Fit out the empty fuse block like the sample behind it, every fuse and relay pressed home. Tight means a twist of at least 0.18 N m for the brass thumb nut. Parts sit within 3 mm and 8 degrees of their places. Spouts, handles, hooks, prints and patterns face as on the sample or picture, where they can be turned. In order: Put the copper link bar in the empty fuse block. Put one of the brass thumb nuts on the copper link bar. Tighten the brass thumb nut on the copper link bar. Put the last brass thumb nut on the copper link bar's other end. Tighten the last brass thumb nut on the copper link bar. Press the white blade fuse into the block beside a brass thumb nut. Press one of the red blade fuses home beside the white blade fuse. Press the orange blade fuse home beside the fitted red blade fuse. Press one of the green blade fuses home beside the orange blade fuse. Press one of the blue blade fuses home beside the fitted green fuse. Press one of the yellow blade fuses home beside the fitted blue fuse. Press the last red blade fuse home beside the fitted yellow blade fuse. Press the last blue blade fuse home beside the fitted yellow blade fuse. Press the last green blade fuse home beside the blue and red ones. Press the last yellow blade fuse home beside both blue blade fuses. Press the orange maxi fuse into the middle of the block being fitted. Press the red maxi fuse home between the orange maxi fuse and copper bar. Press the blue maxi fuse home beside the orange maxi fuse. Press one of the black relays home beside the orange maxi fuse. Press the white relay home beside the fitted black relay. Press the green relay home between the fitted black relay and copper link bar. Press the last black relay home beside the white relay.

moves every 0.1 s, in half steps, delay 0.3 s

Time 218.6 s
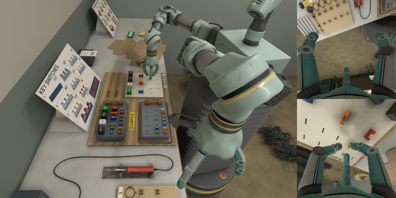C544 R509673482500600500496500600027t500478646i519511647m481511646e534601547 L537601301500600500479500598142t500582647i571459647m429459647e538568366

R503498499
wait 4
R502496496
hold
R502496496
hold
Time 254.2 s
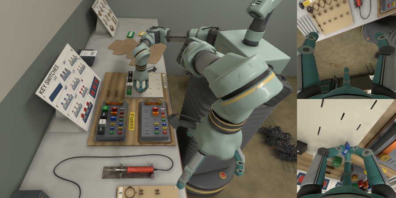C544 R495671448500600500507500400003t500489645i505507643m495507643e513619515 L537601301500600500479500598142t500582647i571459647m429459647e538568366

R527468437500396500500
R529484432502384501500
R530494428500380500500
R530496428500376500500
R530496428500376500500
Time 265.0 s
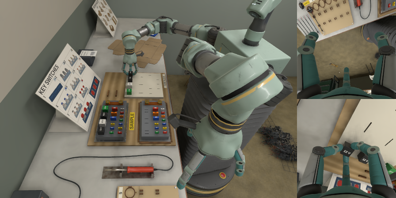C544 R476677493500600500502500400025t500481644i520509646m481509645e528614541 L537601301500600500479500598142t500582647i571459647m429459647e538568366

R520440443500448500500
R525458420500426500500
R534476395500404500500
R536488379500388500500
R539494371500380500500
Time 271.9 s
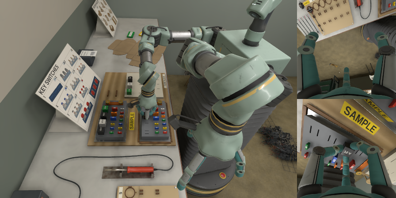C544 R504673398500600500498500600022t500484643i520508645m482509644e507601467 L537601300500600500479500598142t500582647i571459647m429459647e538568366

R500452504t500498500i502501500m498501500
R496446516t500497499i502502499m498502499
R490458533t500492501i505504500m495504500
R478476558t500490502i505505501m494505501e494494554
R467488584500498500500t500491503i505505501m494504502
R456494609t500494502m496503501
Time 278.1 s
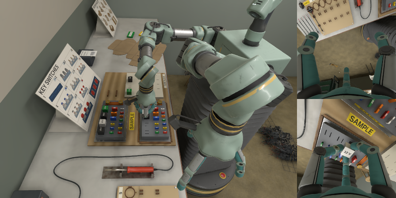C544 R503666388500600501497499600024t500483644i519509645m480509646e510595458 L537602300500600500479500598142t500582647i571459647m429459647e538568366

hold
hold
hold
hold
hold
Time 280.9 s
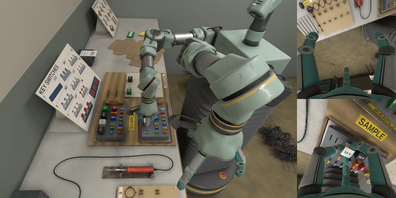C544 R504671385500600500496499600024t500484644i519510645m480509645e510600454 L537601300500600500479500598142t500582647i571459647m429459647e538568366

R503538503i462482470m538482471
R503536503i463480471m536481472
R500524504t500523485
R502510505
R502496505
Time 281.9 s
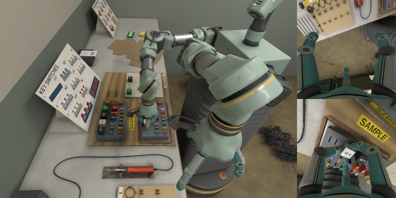C544 R504674385500600501496499600021t500486643i518508644m481508644e510601454 L537602300500600500479500598142t500582647i571459647m429459647e538568366

R501496503t500518489i471485480m529485481
R501494503t500506497i489494495m511495495
R501472503t500499500i501500500m499500500e500494504
R500450504t500498500i501501500m499501500
R496444516t500498500i502502500m498502500
R490456533t500496500i503503500m498502500
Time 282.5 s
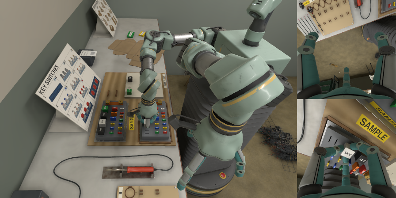C544 R504674385500600501496499600023t500484643i519508645m480508645e510601454 L537601301500600500479500598142t500582647i571459647m429459647e538568366

R480476557t500489502i507505501m494505501
R466488579t500488502i506505501m495505501
R456496603t500490502i505505501m496505501
R449498620
R447498630t500497501m498502501
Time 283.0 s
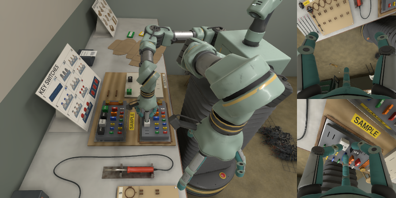C544 R501665393500600500496500600039t500474645i525513646m475513646e509596462 L537601300500600500479500598142t500582647i571459647m429459647e538568366

R446498632500502500500
R445498631
R445498629
R449500622
R454502613t500499500
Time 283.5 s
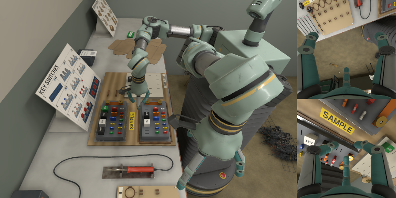C544 R490665417500600500497500600047t500468646i527516646m472516647e507594487 L537601301500600500479500598142t500582647i571459647m429459647e538568366

R461514597
R469526578
R479532554
R485532535
R494522519
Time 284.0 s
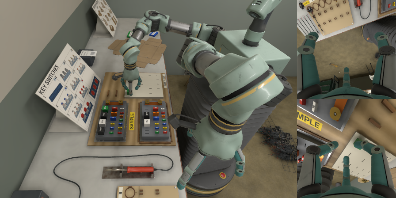C544 R479668442500600500497500600048t500467646i527516646m472516647e510595505 L537601301500600500479500598142t500582647i571459647m429459647e538568366

hold
R501500503
hold
R502496501500502500500
hold
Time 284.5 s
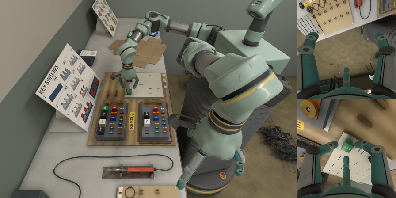C544 R477672447500600500497500600048t500467646i527516646m472516647e510598508 L537601301500600500479500598142t500582647i571459647m429459647e538568366

R503508499t500508500i494496500m508496500
R503526499t500511500i490495500m511494500
R503536497500498500500t500511500i490495500m511494500
R503528499t500510500i491495500m505497499
R503514499t500500499i499499499m503499498
Rt500501498i495497497m507497496
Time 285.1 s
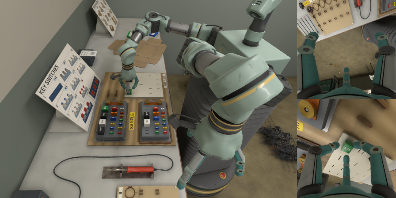C544 R477676447500600500498500600031t500477646i521512647m479511647e510600507 L537601301500600500479500598142t500582647i571459647m429459647e538568366

Rt500503497i491495495m512495495
Rt500506497i489495494m513494494
Ri489496495m512495495
Rt500503499
R503496499
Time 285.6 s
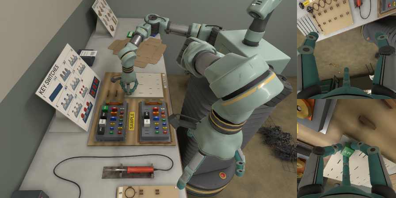C544 R477678447500600500497500600024t500482644i520509645m481509645e510601507 L537601301500600500479500598142t500582647i571459647m429459647e538568366

R503480499
R503462499499502502500m512496495
R505440493499512502500
R509428489499528502500
R518434479500552500500
R523446471500574500500
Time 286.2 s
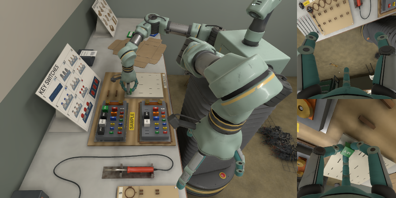C544 R477674447500600500497500600024t500482644i520509645m481509645e510598507 L537601301500600500479500598142t500582647i571459647m429459647e538568366

R532468461500596500500t500499500i493499498m508499497
R534482456500610500500t500501500m509498497
R538494451500620500500t500502499i491498497m510498496e488528467
R538496451500624500500t500503499i489497496m511497496e488534467
R539498449498624499500t500504498m512497495e489532465
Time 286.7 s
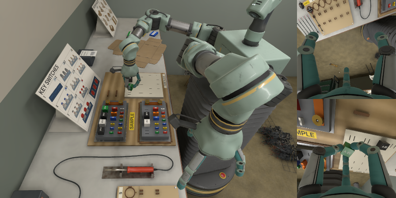C544 R481663441499600500544500590025t500481644i520509645m481509645e510595504 L537601301500600500479500598142t500582647i571459647m429459647e538568366

R538498451498624499500
R538498451500624500500
R538498451500626500500t500503499
R536498450500626500500
R538498451500626500500
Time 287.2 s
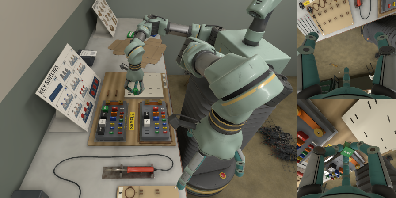C544 R489663430500600500598500521024t500482644i520509646m481509645e508600497 L537601301500600500479500598142t500582647i571459647m429459647e538568366

R538498451500624500500
R537498453500624500500
R535498454500618500500
R533500458498610499500
R528508464499592502500
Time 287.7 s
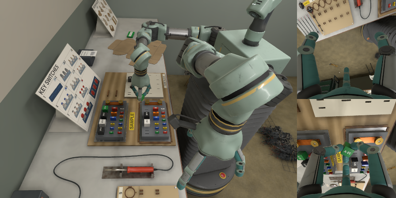C544 R496663420500600501576500435024t500482644i520509646m481509645e506607488 L537601301500600500479500598142t500582647i571459647m429459647e538568366

R522518473500576500500
R517524481500554500500i488497496
R512526488500536500500
Ri488498495
R505508498499508502500
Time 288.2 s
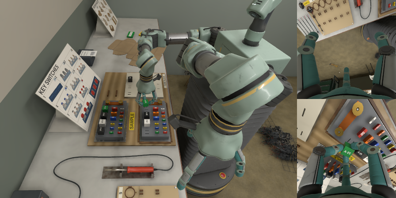C544 R502665411500600501515500401024t500482644i520509646m481509645e506614480 L537601301500600500479500598142t500582647i571459647m429459647e538568366

hold
Rt500501499i490498496m511498496
Rt500499500i492499497m509499497
hold
hold
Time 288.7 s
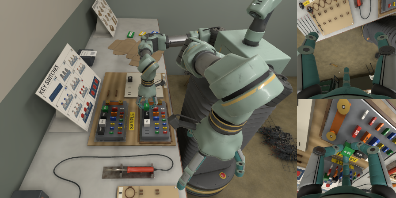C544 R503669410499600500503500400025t500482644i520509646m481509645e506617480 L537601301500600500479500598142t500582647i571459647m429459647e538568366

Rt500501500
Ri493498497m508498497
hold
hold
hold
hold
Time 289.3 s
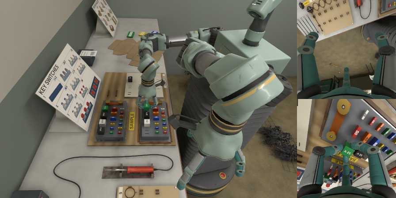C544 R503669410499600500503500400025t500481644i520509645m481509645e506617480 L537601301500600500479500598142t500582647i571459647m429459647e538568366

hold
R501500503
R502504501i492499498
R502506501
R502508501
R502508501
R501508503i492499497
R501506503
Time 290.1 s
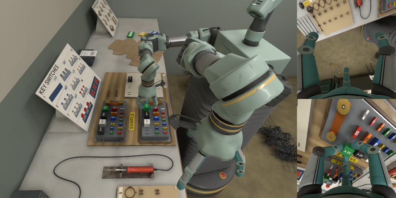C544 R503670410500600500503500400025t500481644i521509646m481509645e507617480 L537601301500600500479500598142t500582647i571459647m429459647e538568366

hold
Ri492499497
Rt500502499i490498497m510497497
Rt500503499i489498496m511496496
hold
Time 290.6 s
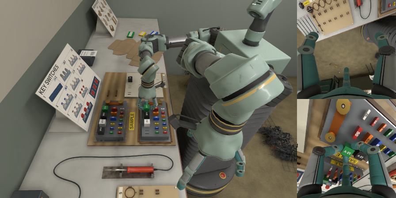C544 R503671410499600500503500400025t500481644i520509645m481509645e507618480 L537601301500600500479500598142t500582647i571459647m429459647e538568366

R503506503t500511494i479492489m521490488
R503518503t500521487i467485477m533484476
R503530503t500525484i462482471m538481470
R503538503
R503536503t500522486i463483473m537482471
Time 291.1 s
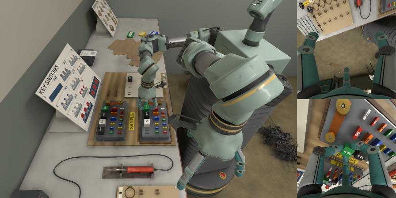C544 R503671410499600500503500400023t500483643i520509645m481508645e507619480 L537601301500600500479500598142t500582647i571459647m429459647e538568366

R501534503t500522486i464482473
R502516501t500523486
R502500501
R502492501
R502492501
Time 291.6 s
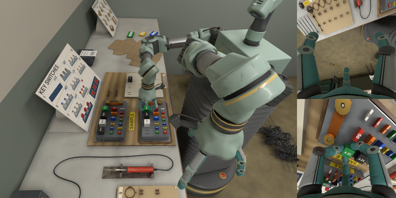C544 R503674410499600499503499400021t500485642i519508644m482507644e507621480 L537601301500600500479500598142t500582647i571459647m429459647e538568366

hold
R504492502500500500500
hold
hold
R504496502t500518489i471486481m529486480
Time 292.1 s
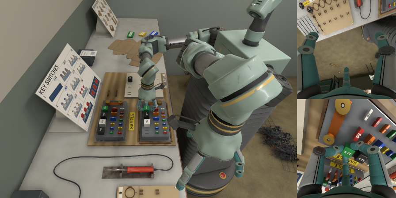C544 R503674410500600500503500400021t500484643i519508644m482507644e507620480 L537601301500600500479500598142t500582647i571459647m429459647e538568366

R504492502t500507497i489495495m511495495
R502472501t500499500i501500500m499500500e499492497
R500450504t500498500i502501500m499501500
R496442516t500497500i502501500m498501500
R490456533t500496500i502502500m497502500
R478478562t500490502i505505501m493506501
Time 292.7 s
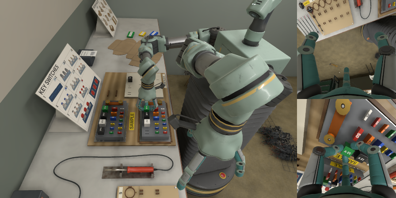C544 R503669410500600500503500400025t500482643i521508644m480507644e507619480 L537601301500600500479500598142t500582647i571459647m429459647e538568366

R466490590t500490502i505506501m494507501
R456496618t500491502i505505501m495506501
R452496634t500495502i503504501m497504501
R448498643t500497501
R447496645t500498501
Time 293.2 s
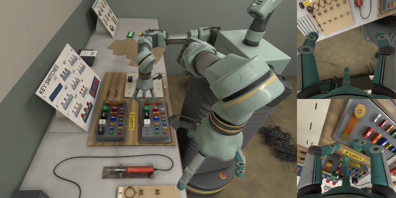C544 R497665426500600500503500400044t500470645i527514646m473514646e507615493 L537601301500600500479500598142t500582647i571459647m429459647e538568366

R445498646
R445498644
R449500637
R452504628
R461514607
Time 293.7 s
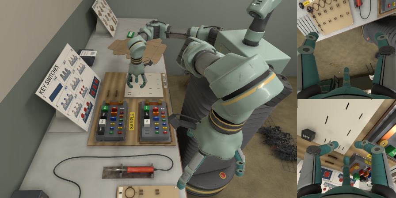C544 R486665454500600500503500400048t500468647i527516646m472516646e514612519 L537601301500600500479500598142t500582647i571459647m429459647e538568366

R470526587502498501500
R479534560
R485532539
R493522521
hold
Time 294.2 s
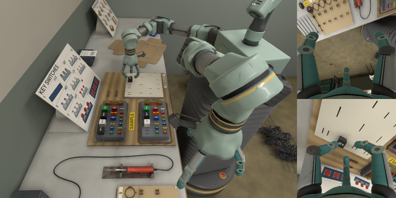C544 R477669477500600500504500400048t500468647i527516646m472516646e521612532 L537601301500600500479500598142t500582647i571459647m429459647e538568366

hold
hold
hold
hold
hold
R504496495
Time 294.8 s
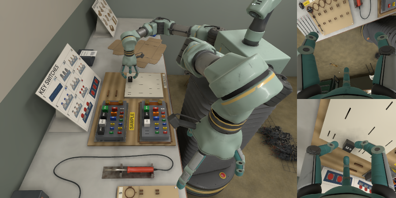C544 R476672479500600500504500400048t500468647i527516646m472516646e522614533 L537601301500600500479500598142t500582647i571459647m429459647e538568366

hold
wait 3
R502516496500502500500t500509500i494496500m507496500
R500534496t500512500i491495500m510495500
R502534496t500512500i490494500m510495500
R501520498t500505500i490495500m509495500
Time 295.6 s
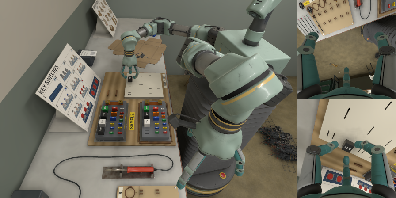C544 R476673479500600500503500400046t500469647i527515646m473515646e522614533 L537601301500600500479500598142t500582647i571459647m429459647e538568366

Rt500505500i501501500m499500500
Rt500502499i497499498m503499498
Rt500506497i492497496m508496496
Rt500508496i486493494m514493494
Rt500504498i491495497m510496497
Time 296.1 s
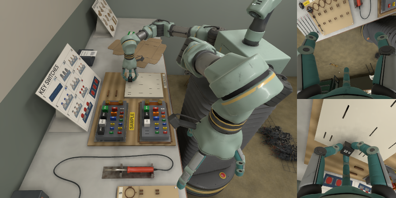C544 R476677478500600500503500400027t500482646i521511646m480511646e522617532 L537601301500600500479500598142t500582647i571459647m429459647e538568366

hold
R503488499i491496497
R503472499t500504498m509497496
R506450492500494500500i490497496
R509432478500482500500
R515422454500462500500
